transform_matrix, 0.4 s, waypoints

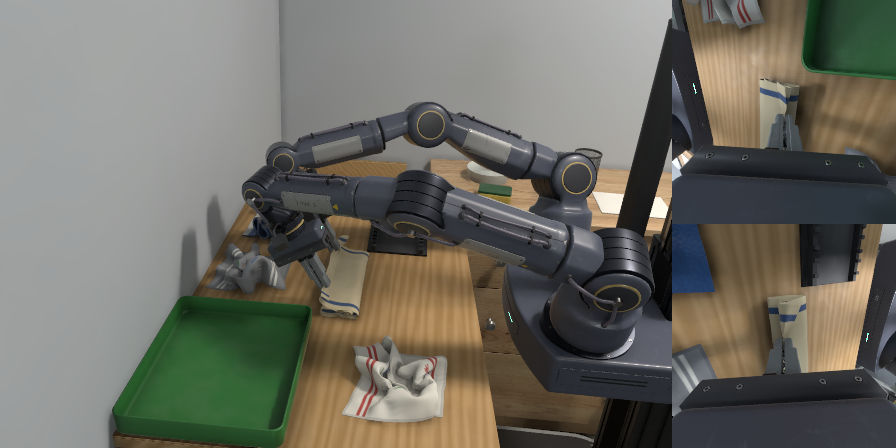R 558 -64 52, -50 0 -87, -87 1 50, 2. L 559 86 51, -50 1 -87, 87 -1 -50, 2. Base. Camera 418 1105 706, 10 -88 -46, -99 -13 2
right matrix: -0.007 -0.867 -0.498 0.558 -1.000 0.006 0.004 -0.064 0.000 0.498 -0.867 0.052; gripper: 0.002
left matrix: 0.013 0.867 -0.498 0.559 1.000 -0.011 0.007 0.086 0.001 -0.498 -0.867 0.051; gripper: 0.002
base: 0.000 0.000 0.000

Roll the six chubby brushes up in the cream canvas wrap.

right matrix: -0.007 -0.883 -0.470 0.563 -1.000 0.006 0.004 -0.064 0.000 0.470 -0.883 0.049; gripper: 0.000
left matrix: 0.013 0.882 -0.470 0.564 1.000 -0.011 0.007 0.086 0.001 -0.470 -0.883 0.049; gripper: 0.000
